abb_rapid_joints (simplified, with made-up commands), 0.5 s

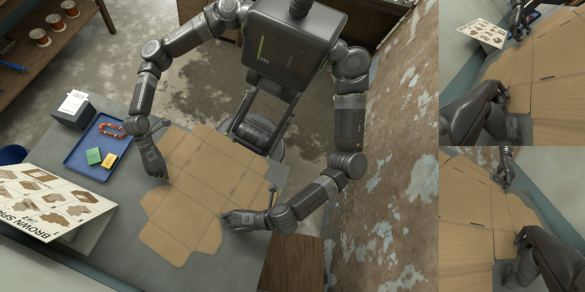R joints 59 40 -62 72 94 -51 -44, 579 -186 4, 6 11 -99, 51 85 12, 28, tips 16 17 107, 16 77 108, 6 44 74, -10 40 66, -22 39 60. L joints 53 33 -48 70 82 -59 -44, 585 160 2, 6 -11 -99, -49 87 -12, 28, tips 16 -17 106, 16 -77 108, 6 -44 75, -10 -40 66, -22 -39 60. Torso joints 274. Base. Camera 724 132 900, -37 -19 -91, -53 85 4
T_ROB_R: MoveAbsJ [59.3,40.4,-62.4,72.4,93.9,-50.8,-44.1], v10, fine, tool0;
T_ROB_R: g_MoveTo 28.4;
T_ROB_R: Set_thumb [16.2,17.0,106.6];
T_ROB_R: Set_index [16.3,77.2,107.6];
T_ROB_R: Set_middle [6.0,43.6,74.1];
T_ROB_R: Set_ring [-10.0,40.4,66.3];
T_ROB_R: Set_little [-21.6,39.1,59.8];
T_ROB_L: MoveAbsJ [52.9,32.7,-47.9,70.5,82.2,-58.8,-44.1], v10, fine, tool0;
T_ROB_L: g_MoveTo 28.1;
T_ROB_L: Set_thumb [15.9,-17.2,106.5];
T_ROB_L: Set_index [16.1,-76.9,107.7];
T_ROB_L: Set_middle [6.2,-43.6,74.7];
T_ROB_L: Set_ring [-10.0,-40.2,65.7];
T_ROB_L: Set_little [-21.7,-39.1,59.8];
Set_torso [274.2];
Set_base [0.0,0.0,0.0];

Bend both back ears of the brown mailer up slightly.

T_ROB_R: MoveAbsJ [59.0,40.3,-62.4,72.0,93.9,-50.5,-44.5], v10, fine, tool0;
T_ROB_R: g_MoveTo 28.2;
T_ROB_R: Set_thumb [16.3,17.2,106.3];
T_ROB_R: Set_index [16.3,77.4,107.3];
T_ROB_R: Set_middle [6.0,43.6,74.2];
T_ROB_R: Set_ring [-10.0,40.4,66.4];
T_ROB_R: Set_little [-21.1,39.2,59.3];
T_ROB_L: MoveAbsJ [52.7,32.6,-47.9,70.2,82.1,-58.5,-44.5], v10, fine, tool0;
T_ROB_L: Set_thumb [15.8,-17.1,106.4];
T_ROB_L: Set_middle [6.2,-43.6,74.1];
T_ROB_L: Set_ring [-10.1,-40.2,65.5];
T_ROB_L: Set_little [-21.1,-39.3,59.3];
